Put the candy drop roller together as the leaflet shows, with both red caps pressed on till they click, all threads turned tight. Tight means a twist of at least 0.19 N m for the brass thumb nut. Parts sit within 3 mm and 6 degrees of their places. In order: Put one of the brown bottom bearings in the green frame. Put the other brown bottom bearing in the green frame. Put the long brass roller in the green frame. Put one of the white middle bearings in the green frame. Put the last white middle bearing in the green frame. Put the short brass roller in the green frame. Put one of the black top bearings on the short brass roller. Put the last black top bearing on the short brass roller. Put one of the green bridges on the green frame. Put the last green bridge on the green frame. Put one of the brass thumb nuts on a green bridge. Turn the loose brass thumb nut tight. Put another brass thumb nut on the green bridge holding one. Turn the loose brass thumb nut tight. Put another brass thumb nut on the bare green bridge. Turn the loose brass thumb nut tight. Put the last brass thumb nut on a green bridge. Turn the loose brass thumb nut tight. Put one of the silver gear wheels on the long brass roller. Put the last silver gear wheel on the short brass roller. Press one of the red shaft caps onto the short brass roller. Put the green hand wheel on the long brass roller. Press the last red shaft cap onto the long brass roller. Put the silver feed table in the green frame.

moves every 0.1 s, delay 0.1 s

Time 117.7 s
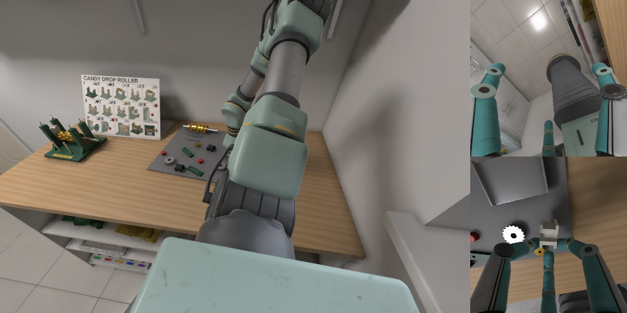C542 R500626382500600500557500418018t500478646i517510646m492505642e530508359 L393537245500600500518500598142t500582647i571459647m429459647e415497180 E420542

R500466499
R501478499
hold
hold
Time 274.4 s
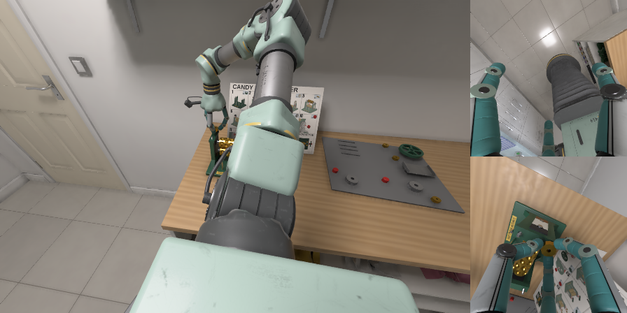C542 R479604409500600499531501595020t500482646i515508646m484509645e524514364 L394537245500600500518500598142t500582647i571459647m429459647e415497180 E420542

R501497499501569500500t500513493i483490489m517491490
R501497499501577500500i483491490e487490498
R501497499500580499500
R501497499500580500500
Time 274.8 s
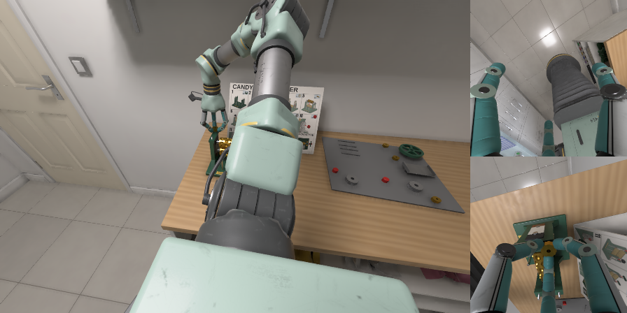C542 R479604409500600499584501554019t500482645i515508646m485509645e522512363 L394537245500600500518500598142t500582647i571459647m429459647e415497180 E420542

R501497499500580500500
R501497498501580500500
R501497498500580499500
R501497498500581499500
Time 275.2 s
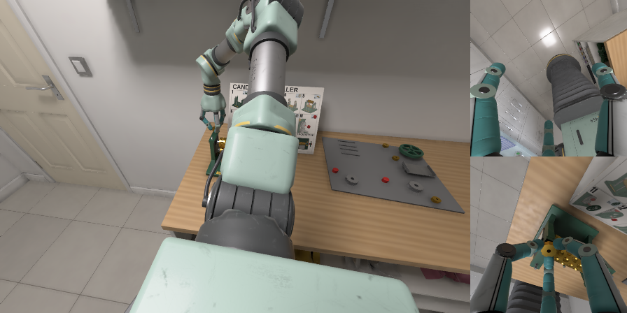C542 R479604409499600500595500469019t500482645i515508646m485509645e518509362 L394537245500600500518500598142t500582647i571459647m429459647e415497180 E420542

R501497498500581500500
R501497498500580500500i482492490m515489491
R501497498500580500500e471489495
R501497498500580499500
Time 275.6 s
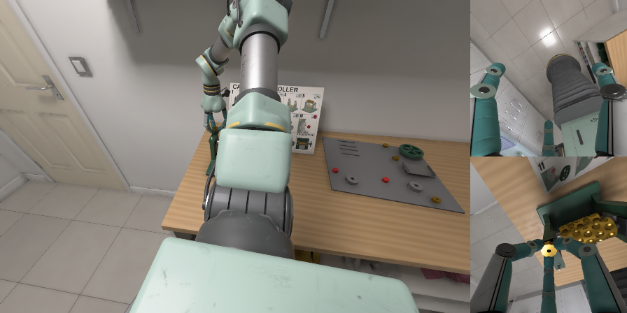C542 R479604409500600500535500406019t500482645i515508646m485509645e512505360 L394537245500600500518500598142t500582647i571459647m429459647e415497180 E420542

R500497498500580499500
R500497498500580499500 L501499498
R500497498500580500500
R501497499501580500500
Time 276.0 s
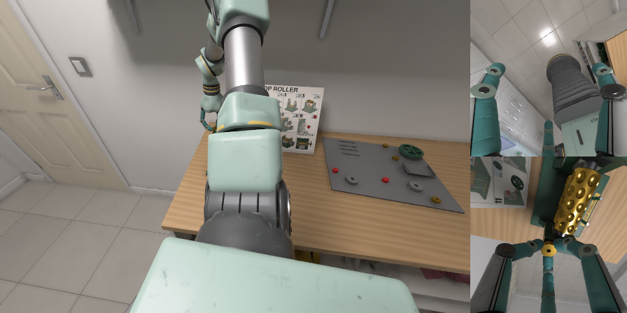C542 R479604409500600499450500414019t500482645i515508646m484508645e502501358 L394537245500600500518500598142t500582647i571459647m429459647e415497180 E420542

R501497499501580500500
R500497499500580499500
R500497499500580500500
R500497499500580500500i483491490m516492491
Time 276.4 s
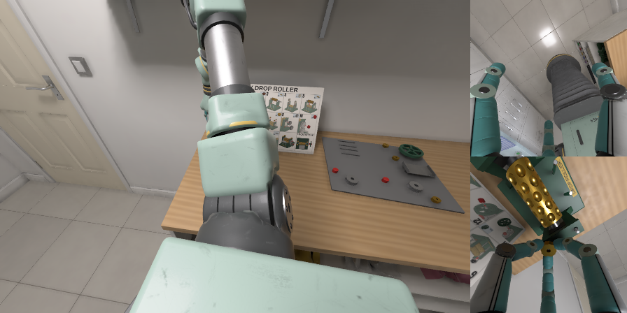C542 R479604409501600499401500485019t500482645i515508646m484508645e491500356 L394537245500600500518500598142t500582647i571459647m429459647e415497180 E420542

R500497498500579500500
R500497498500579500500
R500497498500579500500
R500497499500576500500
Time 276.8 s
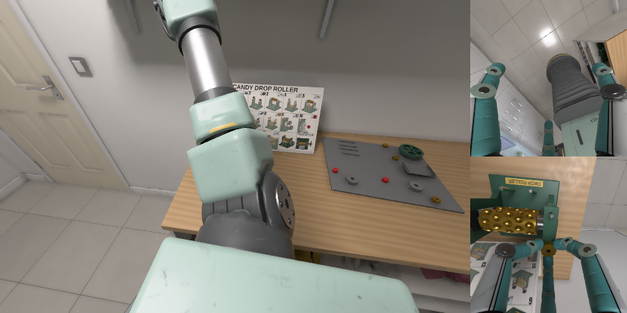C542 R479604409500600499434501575019t500482645i515508646m485508645e476502353 L394537245500600500518500598142t500582647i571459647m429459647e415497180 E420542

R500497499500555500500
R500496499500531500500
hold
hold
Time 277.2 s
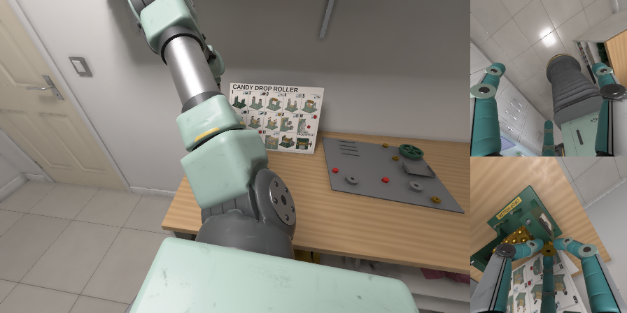C542 R479604409500600498476501597019t500482645i515508646m484508645e470505352 L394537245500600500518500598142t500582647i571459647m429459647e415497180 E420542

hold
hold
R500497499501498500500t500507497i491495495m508495496
R500497499501497500500t500499500i499500500m501500500
Rt500499500i501501500m499501500
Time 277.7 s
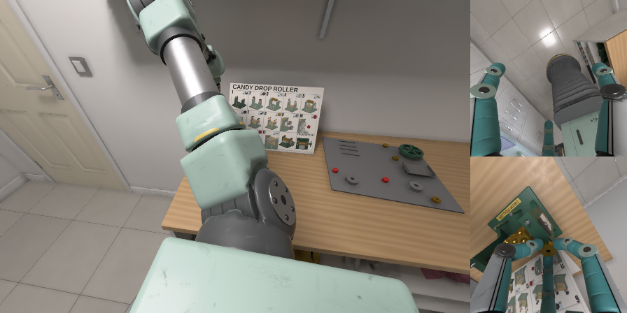C542 R479604409500600499477501597020t500481645i515508646m484508645e469505352 L394537245500600500518500598142t500582647i571459647m429459647e415497180 E420542

R501497498500492500500t500498500i503502500m498502500
R501498498500472500500
R502498498500449500500t500499499
R502499499500431500500
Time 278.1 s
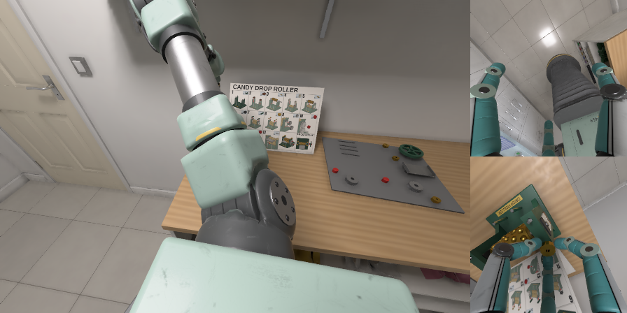C542 R479604409500600499462501593026t500479646i518509646m481510646e471504352 L394537245500600500518500598142t500582647i571459647m429459647e415497180 E420542

R502498499500423500500
R501498499500421501500t500499501i502501500m499501500
R501498499500420501500t500498501i503502500
R501498498500420500500t500498501i503502501m498502501
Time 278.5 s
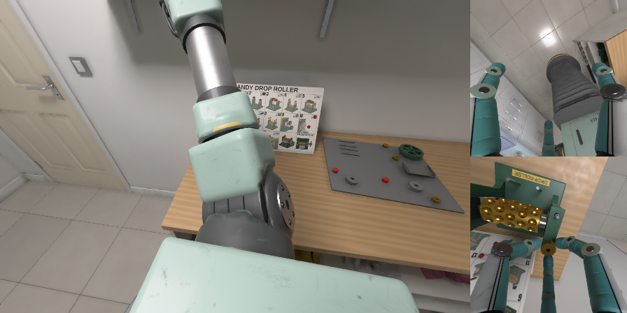C542 R479604409500600499406500534028t500478645i519510646m481510646e482500354 L394537245500600500518500598142t500582647i571459647m429459647e415497180 E420542

R501498499500420500500
R500499498500420500500
R501499499500421501500
R501499499500421501500
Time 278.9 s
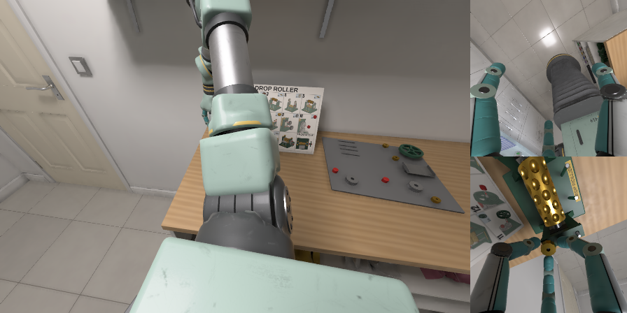C542 R479604409500600499415500448032t500476646i521512647m479512647e494500356 L394537245500600500518500598142t500582647i571459647m429459647e415497180 E420542

R501498499500421501500
R501498498501420500500
R501498498501420500500
R501498498501420500500
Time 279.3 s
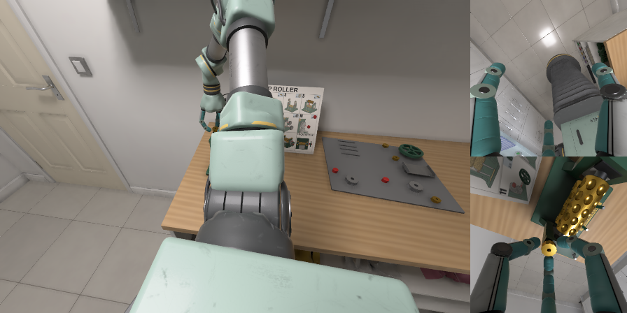C542 R479604409500600500497500400032t500476646i521512647m479512647e507502359 L394537245500600500518500598142t500582647i571459647m429459647e415497180 E420542

R501498499500420501500
R501498499500420501500
R501499499500420501500
R501499499500421500500
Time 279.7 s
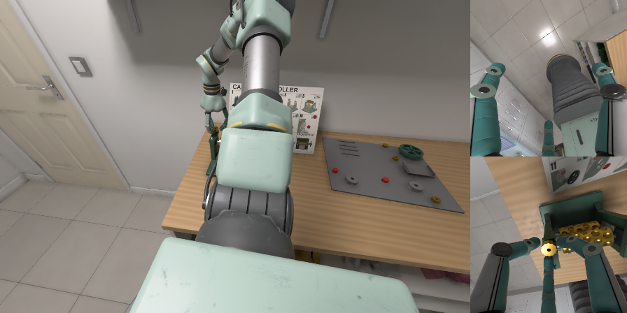C542 R479604409499600500568500427032t500476646i521512647m479512647e514505361 L394537245500600500518500598142t500582647i571459647m429459647e415497180 E420542

R501499498500421500500
R501498498500420500500
R501498498500420501500
R501498499500420501500
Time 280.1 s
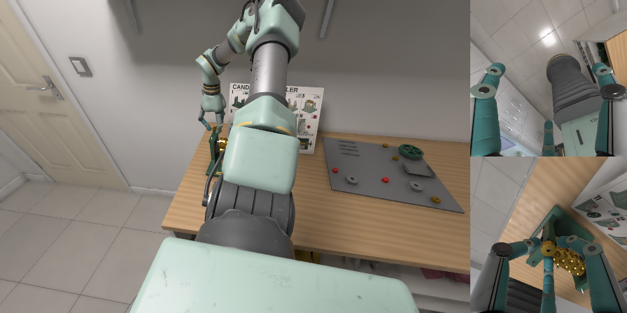C542 R479604409500600499600500507032t500476646i521512647m479512647e519510362 L394537245500600500518500598142t500582647i571459647m429459647e415497180 E420542

R501499499500420501500
R501498499500420500500
R501498498500424500500t500503501i496498500m504498500
R500498498500446500500t500511501i490495500m509495500
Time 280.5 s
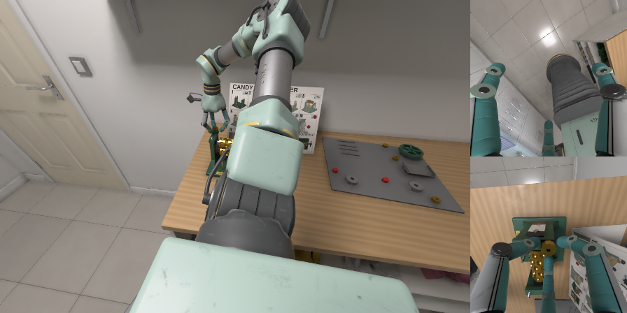C542 R479604409500600499558501582032t500476646i521512647m479512647e523513363 L394537245500600500518500598142t500582647i571459647m429459647e415497180 E420542

Rt500503499i494497498m505497498
Rt500502500i498499500m502499500
R501499499500504500500t500506497i494496496m508496496
R501498499500526500500t500513495i486491493m515492493
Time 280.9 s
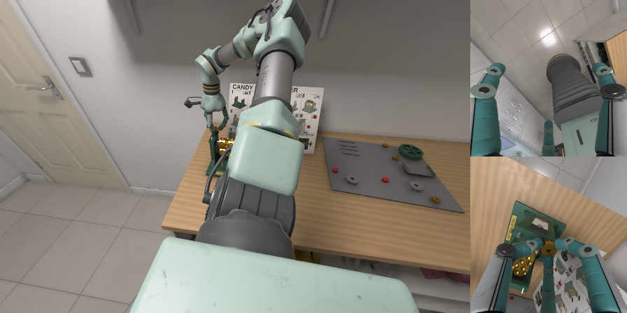C542 R479604409500600499525501597023t500481647i517510647m482510647e524515364 L394537245500600500518500598142t500582647i571459647m429459647e415497180 E420542

R501498499500550500500t500517491i479487487m522488487
R501498499501569500500t500516492
R501498499501578500500i480489488m520487488
R501498499501580500500m519487488e486489497
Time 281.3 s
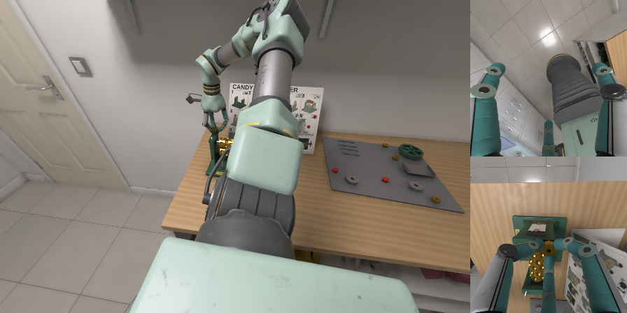C542 R479604409500600499570501571019t500483646i515509646m485510646e523514364 L394537245500600500518500598142t500582647i571459647m429459647e415497180 E420542

R501498499500580500500
R501498499500580500500
R501498499500580499500
R501498499500580499500
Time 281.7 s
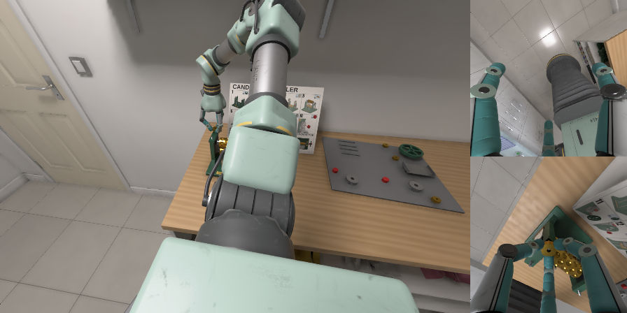C542 R479604409499600499600501490019t500483646i515509646m485509646e519510362 L394537245500600500518500598142t500582647i571459647m429459647e415497180 E420542

R501498499500580499500
R501498499501580500500
R501498498501580500500
R501498498500580500500
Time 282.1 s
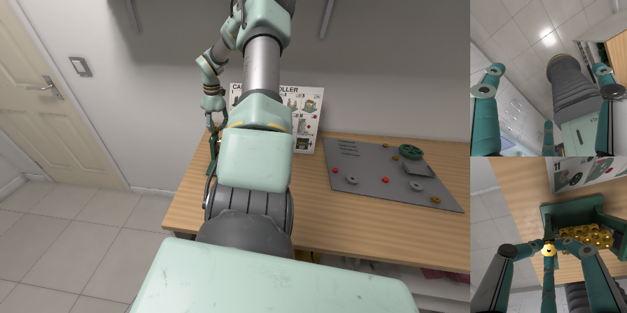C542 R479604409500600500555500417019t500483646i515509646m485509646e514506361 L394537245500600500518500598142t500582647i571459647m429459647e415497180 E420542

R501498498500580500500
R501498499500580500500
R501498498500580499500
R501498498500580499500
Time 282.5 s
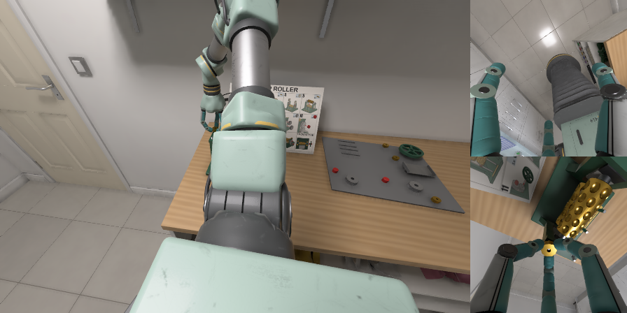C542 R479604409500600500460500408019t500483646i515509646m485509646e504501358 L394537245500600500518500598142t500582647i571459647m429459647e415497180 E420542

R500497498500580499500
R500498498500580500500
R500497499500580500500
R500498498500580500500
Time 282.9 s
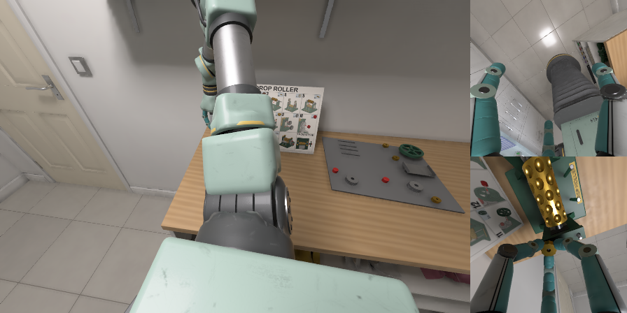C542 R479604409501600499407500463019t500483646i515509646m485509646e496500357 L394537245500600500518500598142t500582647i571459647m429459647e415497180 E420542

R500498498500580500500
R500498498500580500500
R500498498500580500500
R500497499500580500500t500516492i480490489m519486488
